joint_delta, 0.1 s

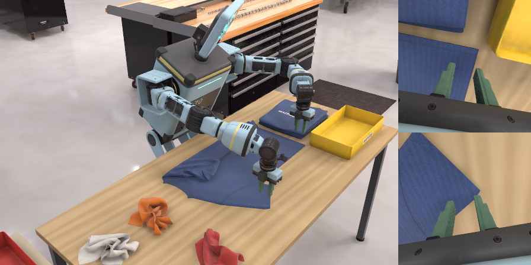R joints 119 17 -114 40 -69 78 -70, 678 -242 72, -1 0 -100, 100 0 -1, 32. L joints 110 45 -87 94 86 -90 -41, 541 252 97, 0 1 -100, 100 0 0, 32. Torso joints 417. Base. Camera 1392 -1380 1138, -59 62 -51, 73 68 -2

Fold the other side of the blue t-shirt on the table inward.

R498500500499500499499500 L497500499500498502500500 B500500500
